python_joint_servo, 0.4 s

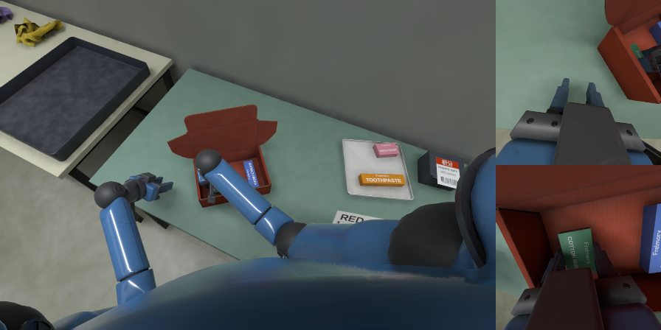R joints -34 13 83 -5 -88 32, 483 27 25, 18 0 -98, 2 -100 0, 54. L joints 14 -4 104 31 -78 -53, 498 203 64, 45 -41 -80, -63 -77 4, 35. Torso joints 706. Base. Head -12 61. Camera 92 -14 834, 47 -10 -87, -21 -98 0
right.servo_j([-0.585, 0.229, 1.455, -0.094, -1.536, 0.562])
right.gripper.move(0.054)
left.servo_j([0.240, -0.076, 1.814, 0.536, -1.369, -0.922])
left.gripper.move(0.035)
torso.move(0.706)
base.move(0.000, 0.000, 0.000)
head.move(-0.210, 1.066)

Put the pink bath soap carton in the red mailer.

right.servo_j([-0.586, 0.225, 1.452, -0.093, -1.527, 0.565])
right.gripper.move(0.069)
left.servo_j([0.240, -0.077, 1.818, 0.536, -1.371, -0.920])
